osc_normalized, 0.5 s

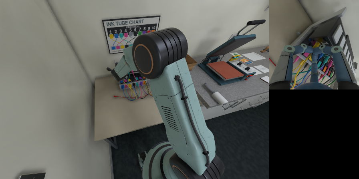R 644 161 1016, 72 -6 -69, 26 -90 36, 1, tips 0 -10 132, 4 2 130, -8 6 133. Base. Head -14 52. Camera 39 191 1556, 60 -15 -78, -25 -97 0

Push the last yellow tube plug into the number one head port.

[-0.061, 0.003, 0.001, 0.000, 0.000, 0.000, 1.00, 0.000, 0.000, 0.000, 0.000, 0.000, 0.000, 0.000, 0.000, 0.000, 0.002, 0.000, 0.000, 0.000, 0.000]
